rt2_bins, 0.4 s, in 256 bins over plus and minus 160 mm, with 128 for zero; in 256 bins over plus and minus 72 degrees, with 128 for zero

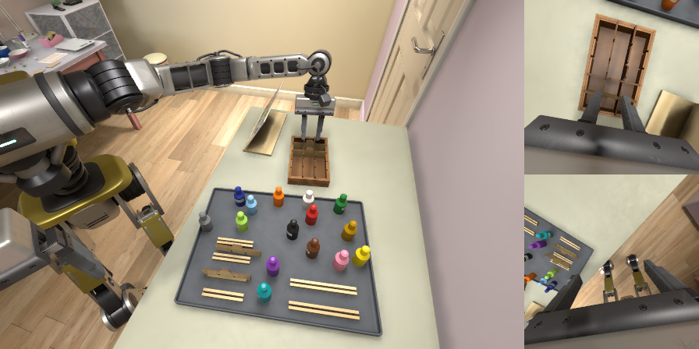R 403 16 267, 0 0 -100, 0 -100 0, 110. L 245 649 70, 20 -20 -96, -72 -69 0, 34. Base. Camera 623 184 560, -54 38 -75, 62 79 -4

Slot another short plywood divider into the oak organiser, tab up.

0 128 128 128 128 128 128 0 144 89 161 127 133 146 177 128 128 128
